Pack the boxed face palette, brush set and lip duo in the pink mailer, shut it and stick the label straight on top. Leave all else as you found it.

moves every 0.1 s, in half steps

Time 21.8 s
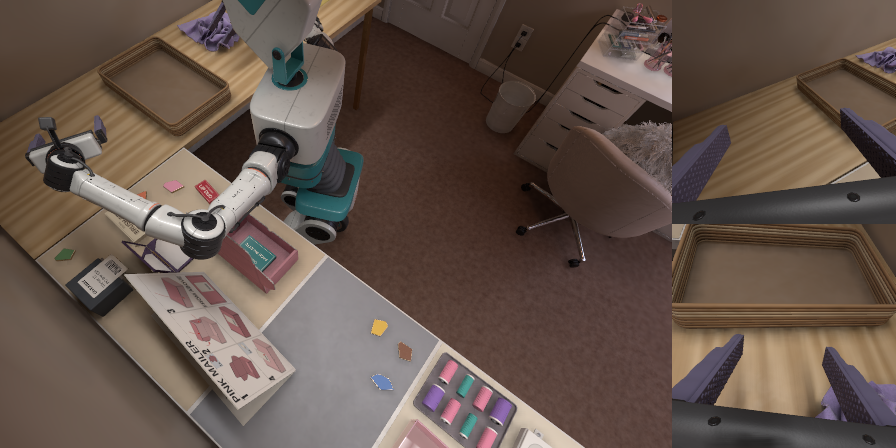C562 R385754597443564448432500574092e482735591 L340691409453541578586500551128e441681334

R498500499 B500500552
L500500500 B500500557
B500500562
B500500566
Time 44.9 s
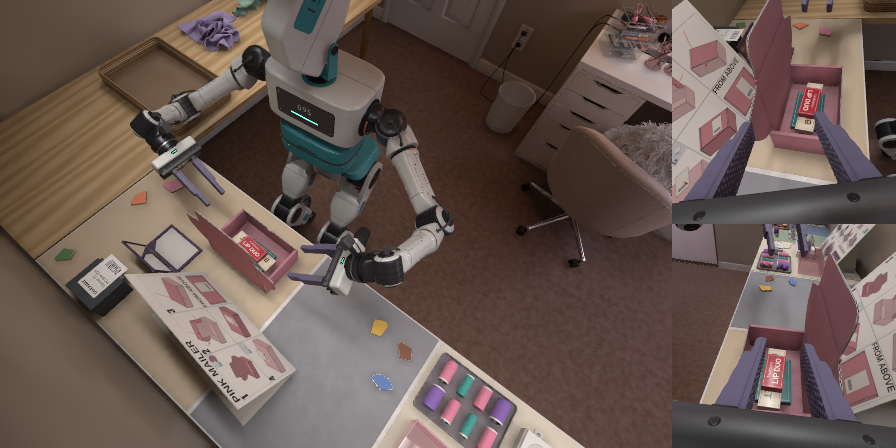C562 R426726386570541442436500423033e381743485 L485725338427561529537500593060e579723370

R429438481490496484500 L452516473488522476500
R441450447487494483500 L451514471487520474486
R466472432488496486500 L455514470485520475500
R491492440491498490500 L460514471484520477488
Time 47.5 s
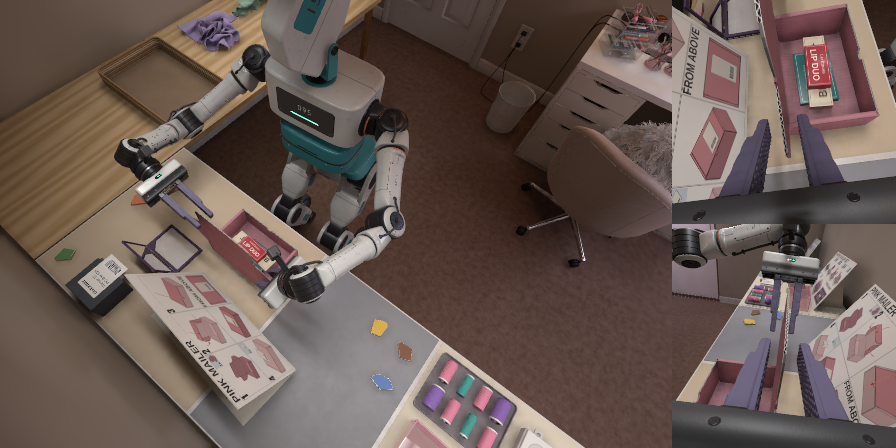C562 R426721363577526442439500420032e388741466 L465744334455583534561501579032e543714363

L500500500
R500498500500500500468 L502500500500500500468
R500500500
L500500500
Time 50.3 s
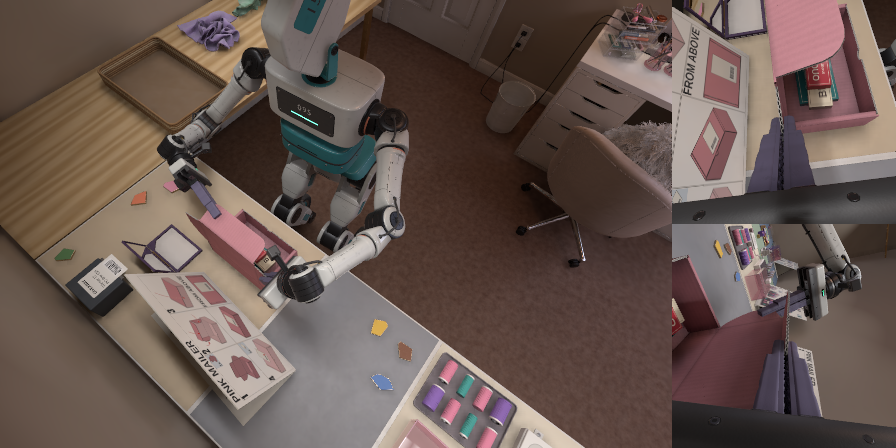C562 R432727371562508422481405476002e396763487 L464744334455583533561501579002e543714363

R500514502471500522500
R500514502471500524500
R500512500473500523500
R500512500472500521500
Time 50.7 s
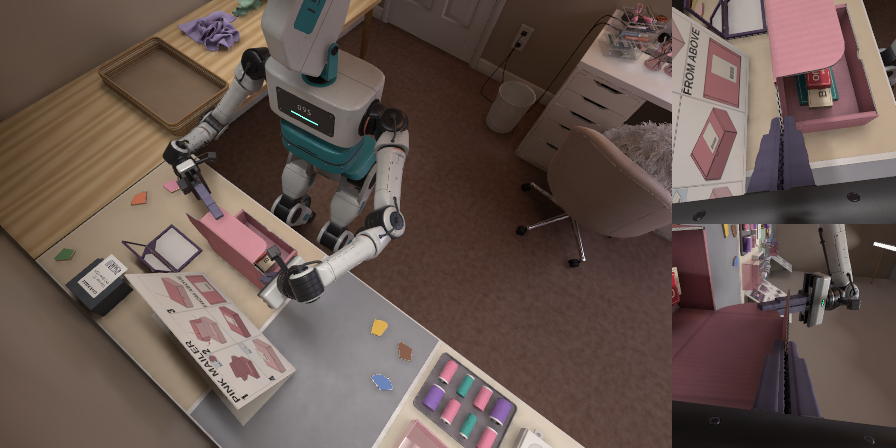C562 R432730372561501421498400497002e400767489 L464744334455583534561501579002e543714363

R500514500471500522500
R500512498472500521500
R500510498480500518500
R500506498485500512500
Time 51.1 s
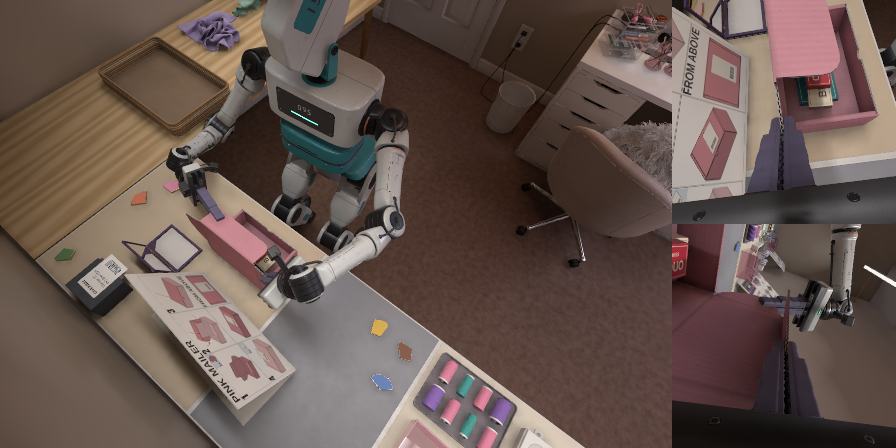C562 R432733371561494421513402517002e405771490 L464744334455583534561501579002e543714363

R500504500
hold
hold
hold
R500498500505500497500
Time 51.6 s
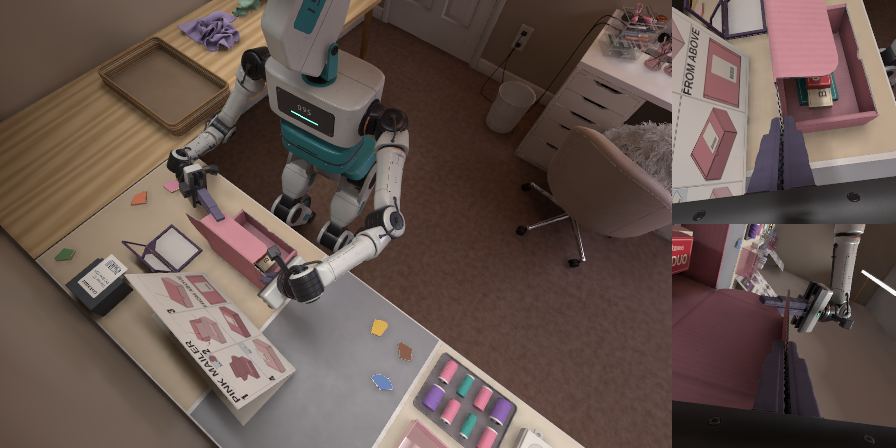C562 R432733371562493421515403520002e406771490 L464744334455583534561501579002e543714363

R500494500514500490500e494496500
R500492500521500484500
R500490502524500481510
R500488500526500479507
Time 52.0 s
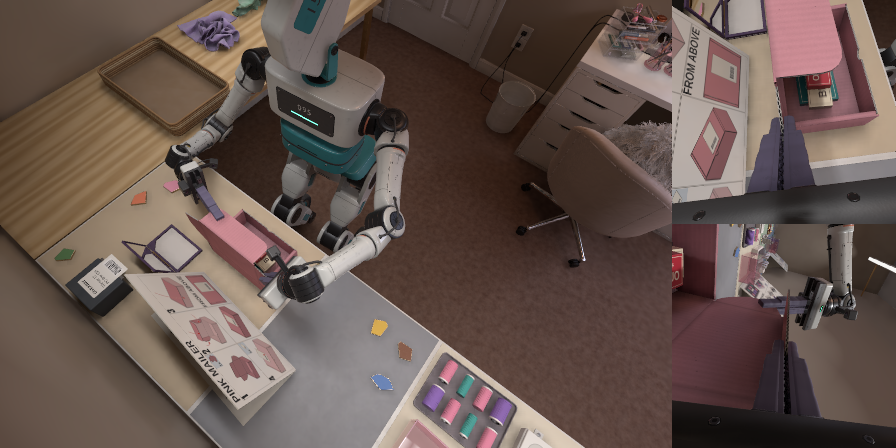C562 R432731371561498421504400505002e403769490 L464744334455583534561501579002e543714363

R500488500528500479521
R500488500528500479500
R500488500528500479527
R498488499528500479500
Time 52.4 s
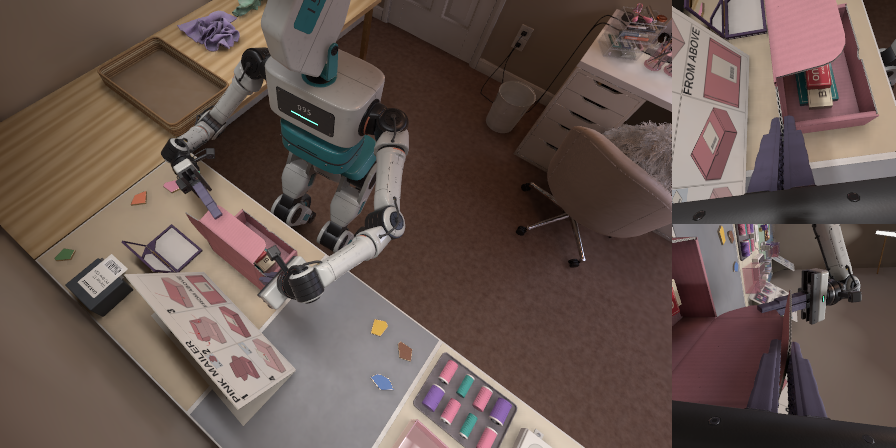C562 R432728371561505421487402484009e397765488 L464744334455583533561501579002e543714363

R498488499528500479500
R497488497528500479500
R494488500528500479500
R478484518528500479500
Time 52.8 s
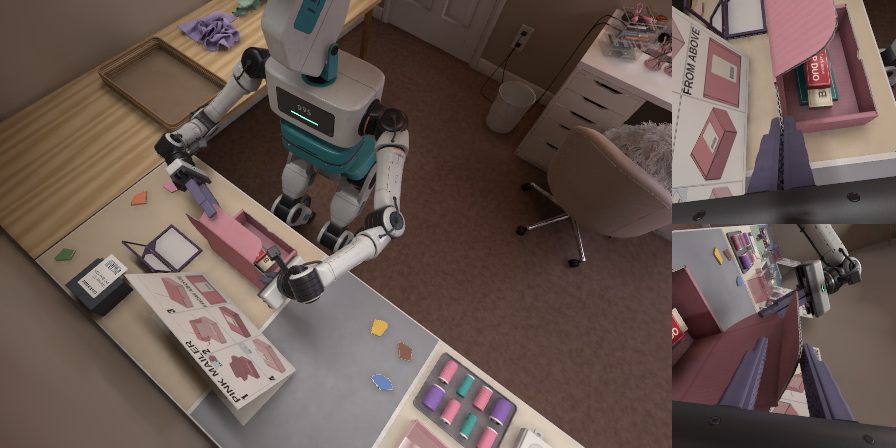C562 R431726371562512423472412463038e393759485 L464744334455583534561501579002e543714363

R461480535528500479500
R453480543528498480500
R453486543529498484500
R463498526533500492500
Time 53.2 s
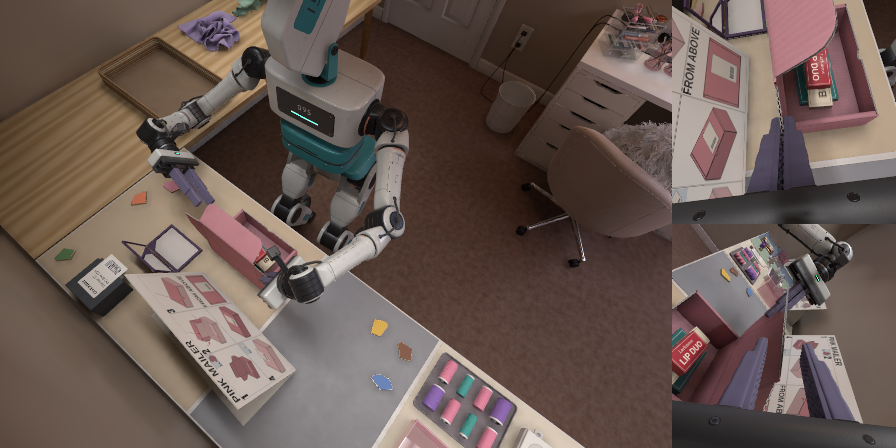C562 R422722380565520427460427445038e386753490 L464744334455583534561501579002e543714363

R479508505536500497494
R485512498535502499500
R485514498535504499500
R483514498535504499500
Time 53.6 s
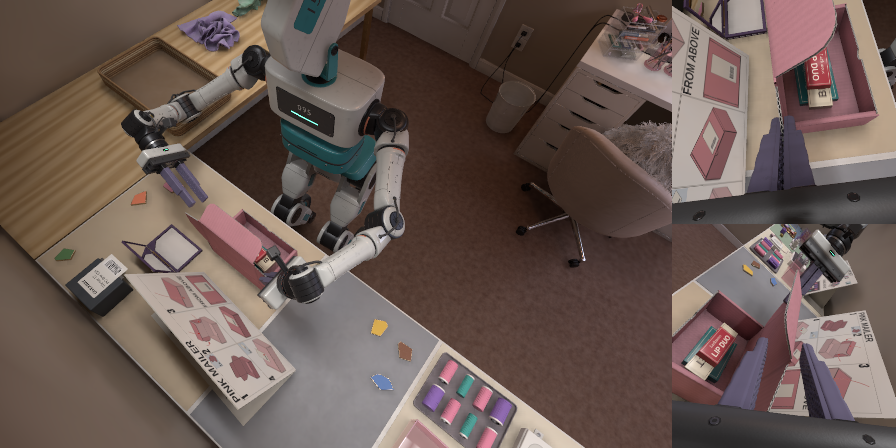C562 R417724380564538434457446428032e381743485 L464744334455583534561501579002e543714363

R483512498535506501500
R485512498533508502500
R483512498533508502500
R484512500534510504500
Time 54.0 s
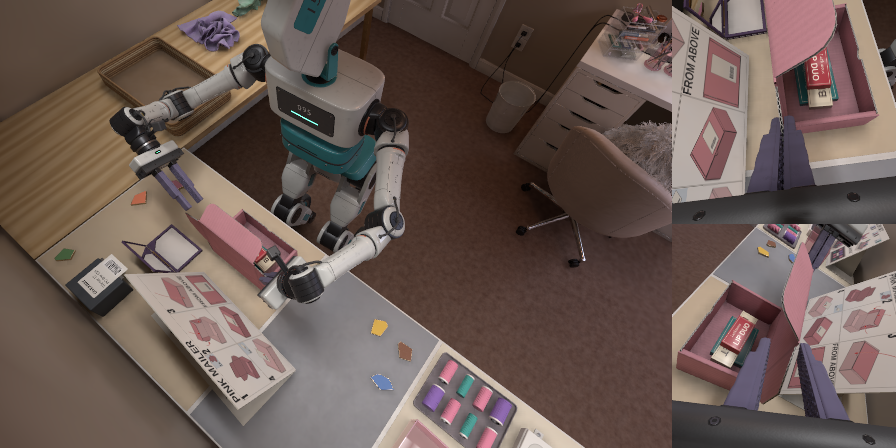C562 R414727380561555443454466418032e379734479 L464744334455583534561501579002e543714363

R482512501534510506500
R481512499533512506500
R481510499531512507500
R481512499531514509500
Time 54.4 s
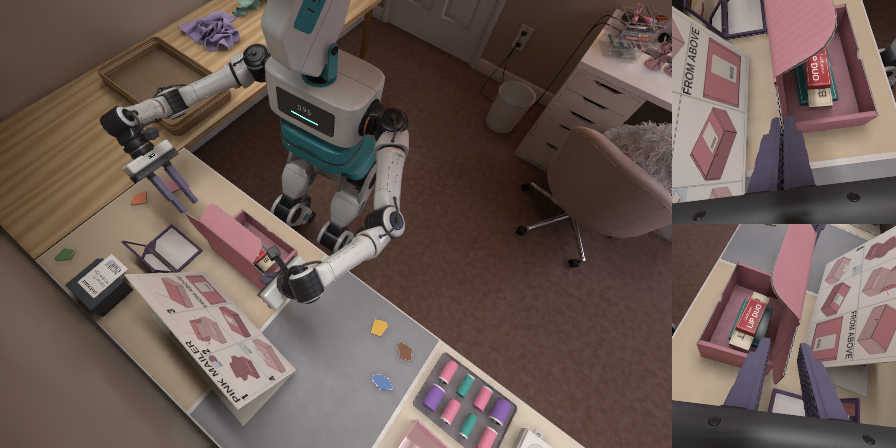C562 R410730380554571454448486416032e378725472 L464744334455583534561501579002e543714363

R483512498531514509500
R489520497527514508500
R498530492520512507500
R509540485512506505500
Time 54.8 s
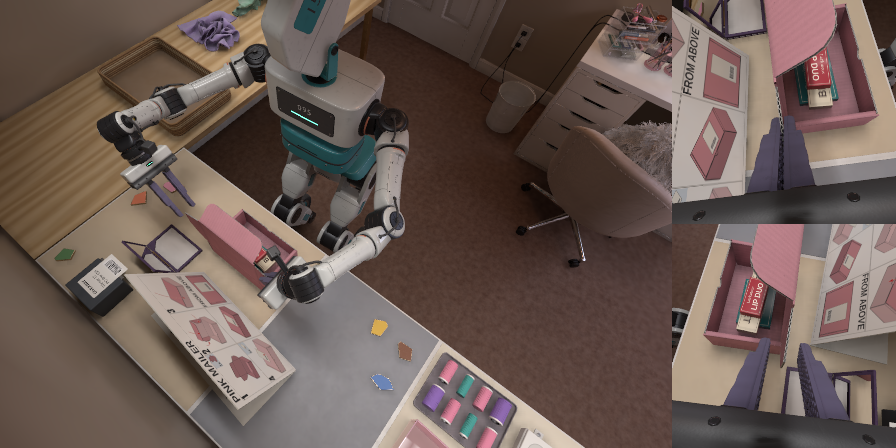C562 R407734379545582465440499420032e380719466 L464744334455583534561501579002e543714363

R520542481
R522540482
R519534487
R511520493
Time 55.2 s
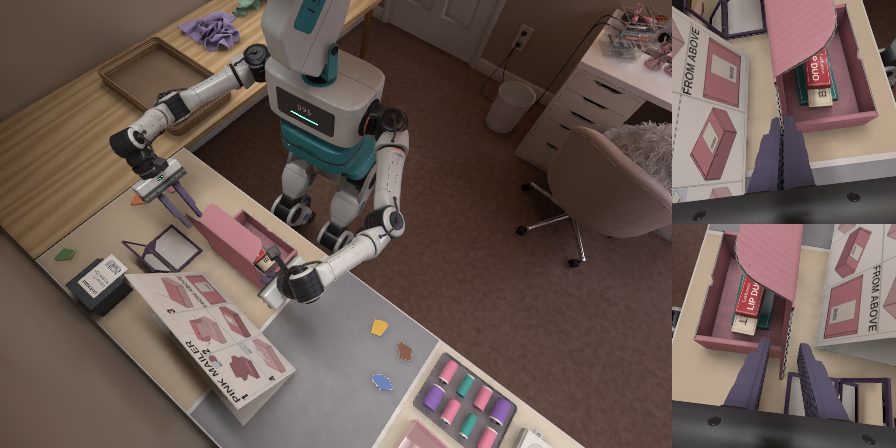C562 R412743375544583466439500421032e382723464 L464744334455583534561501579002e543714363

hold
R500500500
R500500500500500500468
hold
hold
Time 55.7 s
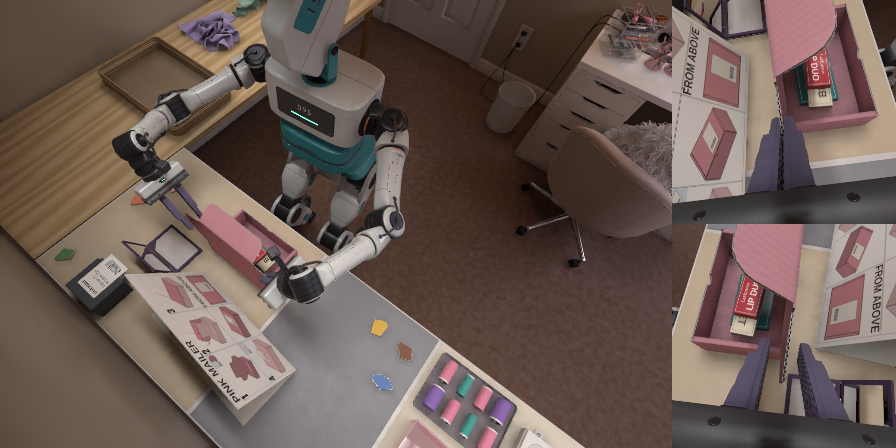C562 R412744375544583466439500421031e382723464 L464744334455583534561501579002e543714363

hold
hold
hold
R500500500500502500500 L502500501500498500500
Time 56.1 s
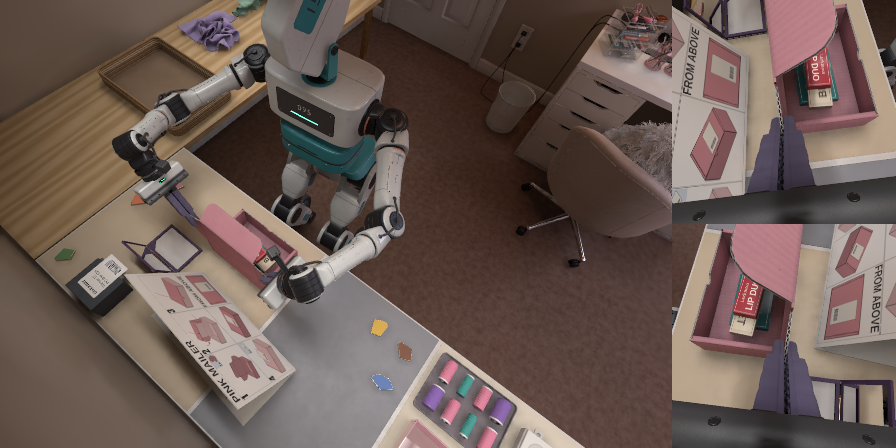C562 R412744375544583466439500421002e382723464 L464744334455583534561500580002e543714363

R502500501500508500500e500510506 L502500501500492500500
R503500503500518500500e497516513 L503500503500484500500
R505500505500526500500 L503500505500474500500
R505500505500532500500 L504500507500468500500
